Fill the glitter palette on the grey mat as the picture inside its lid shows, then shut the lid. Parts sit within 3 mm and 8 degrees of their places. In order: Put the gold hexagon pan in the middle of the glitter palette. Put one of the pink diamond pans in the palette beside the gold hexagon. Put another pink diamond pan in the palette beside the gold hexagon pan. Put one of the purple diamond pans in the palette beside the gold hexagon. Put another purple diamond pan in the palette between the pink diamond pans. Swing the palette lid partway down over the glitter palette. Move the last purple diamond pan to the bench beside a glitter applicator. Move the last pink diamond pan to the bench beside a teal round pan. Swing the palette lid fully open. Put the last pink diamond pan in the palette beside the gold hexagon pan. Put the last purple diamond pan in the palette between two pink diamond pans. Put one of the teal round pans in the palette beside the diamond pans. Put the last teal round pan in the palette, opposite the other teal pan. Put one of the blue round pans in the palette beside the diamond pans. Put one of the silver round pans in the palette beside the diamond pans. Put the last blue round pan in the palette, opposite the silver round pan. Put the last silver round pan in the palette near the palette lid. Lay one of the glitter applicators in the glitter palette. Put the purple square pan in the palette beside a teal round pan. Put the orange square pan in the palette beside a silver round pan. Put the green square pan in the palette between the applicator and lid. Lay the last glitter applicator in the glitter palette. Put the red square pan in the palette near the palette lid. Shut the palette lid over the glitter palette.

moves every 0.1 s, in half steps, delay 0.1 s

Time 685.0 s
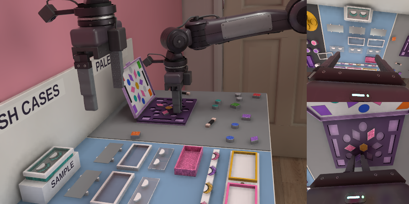C520 R512597483500600500526500596018e598528470 L474550391500600500529500596110e499452328

hold
R502500500500498500510
R502500500500498500506
hold
hold
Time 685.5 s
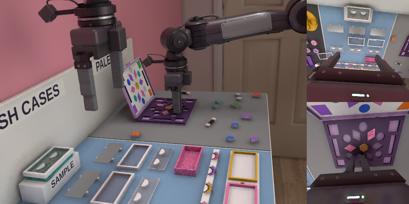C520 R512597483500600500526500597018e598528470 L474550391500600500529500596110e499452328

hold
R502498500
hold
hold
hold
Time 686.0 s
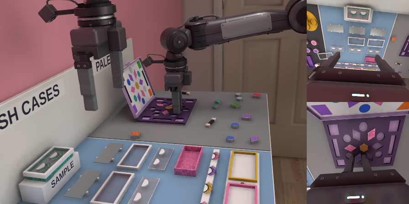C520 R512597483500600500526500597024e598528470 L474550391500600500529500596110e499452328

R502488500
R505478495
R525482473500490500500
R549490447500478500505
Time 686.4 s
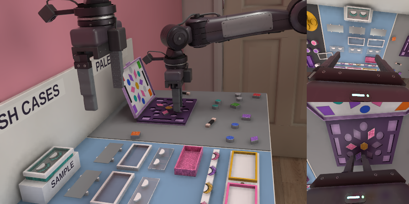C520 R512594482500600500525500597024e598528469 L474550391500600500528500596110e499452328

R570492422500474500500
R584492404500474500500
R589494397500474500500
R587496398500474500500
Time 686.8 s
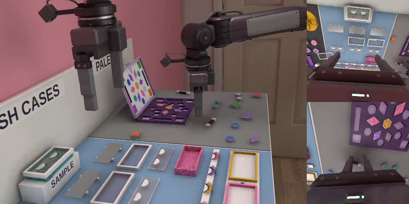C520 R528592464500600501505499600029e613527467 L475550391500600500528500596110e499452328

R585496398498474500500
R583496398498472500500
R577502409500474500500
R567508425500474500500
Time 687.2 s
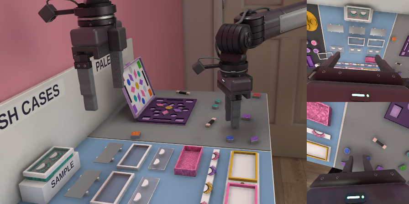C520 R547592441500600500485499599029e625523477 L474550391500600500528500596110e499452328

R545510448498478500500
R526510470498484498500
R513506488500492498500
R504502497500496500500
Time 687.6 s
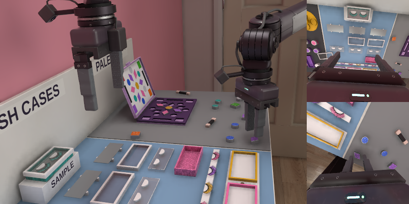C520 R555594431500600500471500596029e623522486 L474550391500600500529500596110e499452328

hold
hold
hold
hold
R502506500500502500500
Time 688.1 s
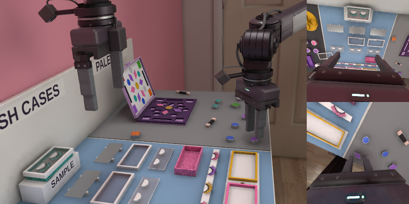C520 R555594431500600500470500595029e623522486 L474550391500600500529500596110e499452328

R502514500
R500516500
R502514500e485502506
R502510502
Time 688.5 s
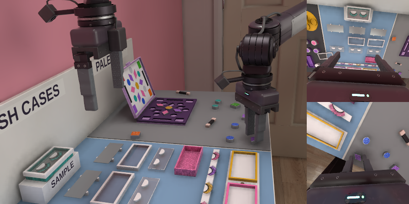C520 R555597431500600500471500596029e621522487 L474550391500600500529500596110e499452328

R502506502
hold
R502500500
R502500500500500500484
hold
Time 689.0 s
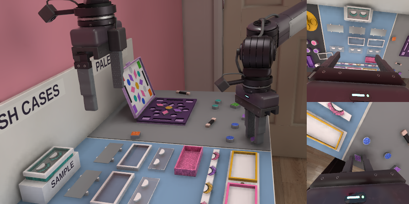C520 R555598431500600500470500596029e620522488 L474550391500600500529500596110e499452328

hold
hold
hold
hold
R502500500500500502494
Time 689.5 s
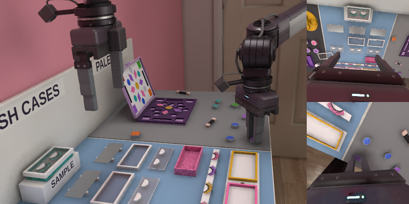C520 R555598431500600500470500596018e620522488 L474550391500600500528500596110e499452328

hold
hold
R499488504500506500500
R489478511500510500500
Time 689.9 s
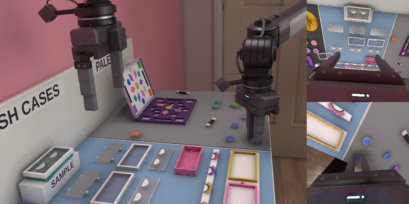C520 R555598431500600500471500596018e619522489 L474550391500600500529500596110e499452328

R466478533500516500500
R443482556500520500500
R425486575500522500500
R413490586500522500500
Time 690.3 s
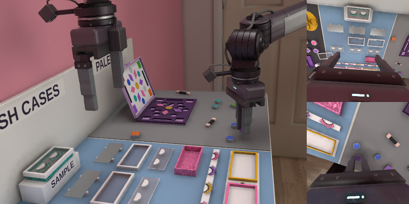C520 R548594438500600500482500598018e623523481 L475550391500600500529500596110e499452328

R407492591500522500500
R407492591502522502500
R407492591502524502500
R407492593500524502500
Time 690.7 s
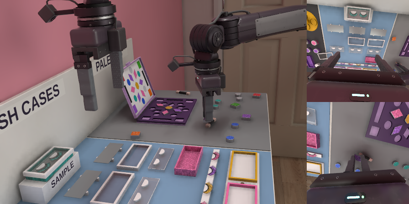C520 R528592457500600500498500600018e614527468 L474550391500600500529500596110e499452328

R407494591500522502500
R409498589502522500500
R418502582502522500500
R431506570500522502500
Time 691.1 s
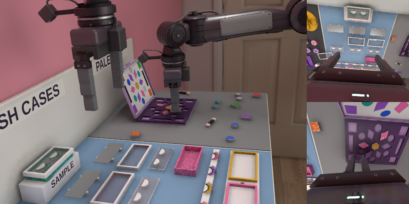C520 R507591477501600500516500599018e594528468 L474550391500600500529500596110e499452328

R454508548500520502500
R475506526502514502500
R491502511502508502500
hold
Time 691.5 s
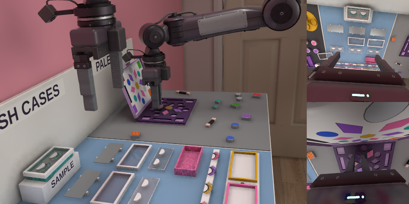C520 R496593488501600500530500595018e583525473 L474550391500600500529500596110e499452328

hold
hold
R502506500
R502512500
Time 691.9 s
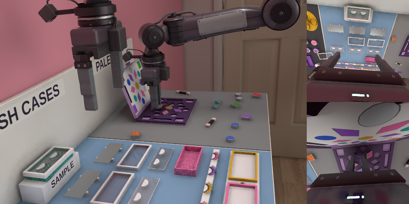C520 R495593488500600500531500595018e582525474 L474550391500600500528500596110e499452328

R502512502
R502510502
R502508500
R502506500
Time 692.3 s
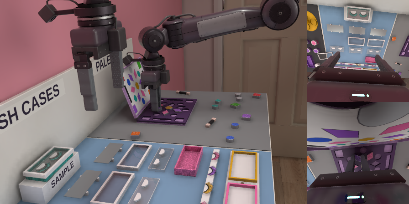C520 R495596488500600500531500595018e582525475 L474550391500600500529500596110e499452328

hold
hold
R502500500500500500510
R502498500500500500506
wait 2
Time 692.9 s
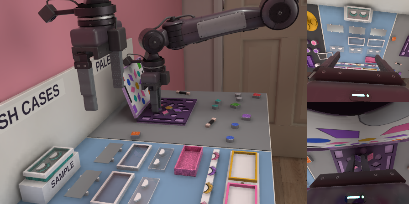C520 R495597488500600500531500595018e582525475 L474550391500600500528500596110e499452328

hold
hold
hold
hold
R502488500
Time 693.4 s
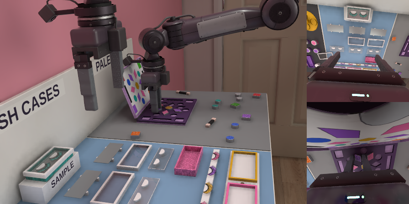C520 R495597488500600500531500595024e582525475 L474550391500600500529500596110e499452328

R500478500
R498470502
R495462507
R493440509500498502500
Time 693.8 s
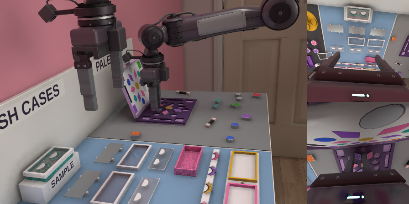C520 R495593488500600500531500595024e582525474 L474550391500600500528500596110e499452328

R493418511501500504500
R493408511503500510500
R489408511504498516500
R482410517504498518500
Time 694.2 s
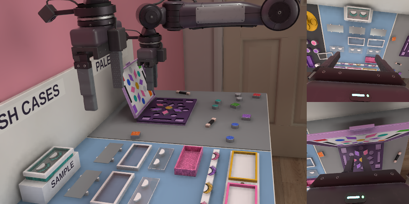C520 R493577490496600501530500595024e581525469 L474550391500600500528500596110e499452328

R472416520506498517500
R455428524506500517500
R441444528504500518500
R435466529506498517500
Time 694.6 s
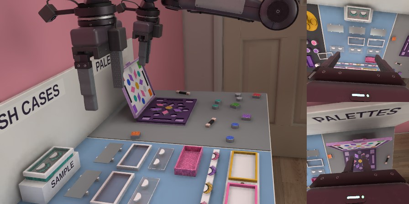C520 R486559494483598505529500596024e578525467 L474550391500600500528500596110e499452328

R441486524506498517500
R460496517504500516500
R477498509504500514500
hold
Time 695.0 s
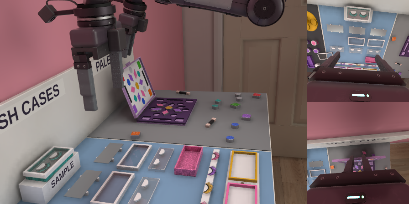C520 R473554500471595509529500596024e573522474 L474551391500600500529500596110e499452328

hold
R502500500
Re491496509
hold
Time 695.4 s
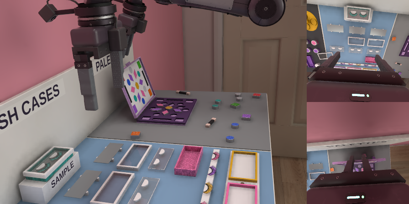C520 R472554500468594510529500596024e574522476 L474550391500600500528500596110e499452328

hold
hold
R486512504
R473530508
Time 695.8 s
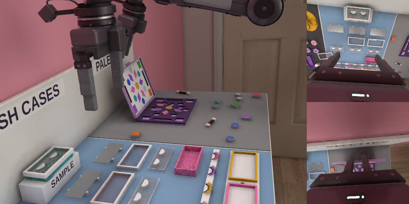C520 R472555500468594510529500596024e574522476 L474550391500600500529500596110e499452328

R481540509
R497544504
R518532496
R537516489
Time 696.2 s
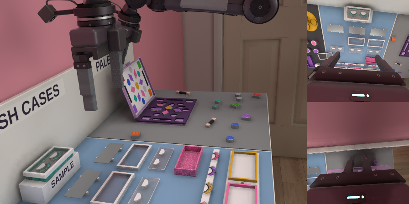C520 R467563501468594510528500596024e572521481 L474550391500600500528500596110e499452328

R547498486500500502500
R554490485
R560492482
R564496481
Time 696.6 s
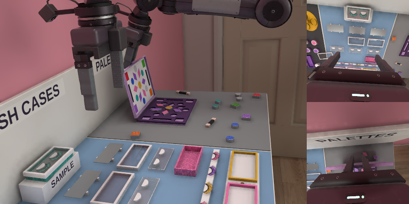C520 R476563499467594510529500596024e581524478 L475550391500600500528500596110e499452328

R566500481
R566504481
R564510481
R562518482
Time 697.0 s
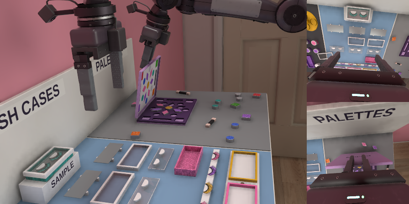C520 R490563495467594510529500596024e593527472 L474550391500600500529500596110e499452328

R560526484
R557532486
R545532488
R531526490
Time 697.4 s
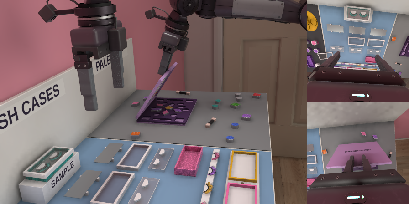C520 R503569491467594510529500596024e608527472 L474550391500600500528500596110e499452328

R510508499
R486488504
R457474512
R432470519
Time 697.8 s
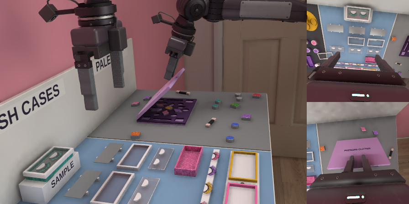C520 R505571490467594510529500596024e610527473 L475550391500600500529500596110e499452328

R413478526
R409490528
R434498523
R464502515
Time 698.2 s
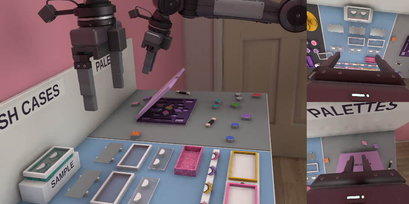C520 R487567495468594510528500596024e591527475 L474551391500600500529500596110e499452328

R488502504
R500498500
hold
hold
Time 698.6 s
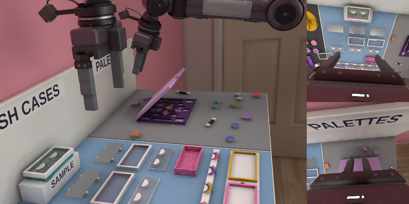C520 R482567497468594510528500596024e587526477 L475550391500600500529500596110e499452328

R504518518499494494504e481494511
R509542539498486486500
R516568562497480480500
R521586580497474474500
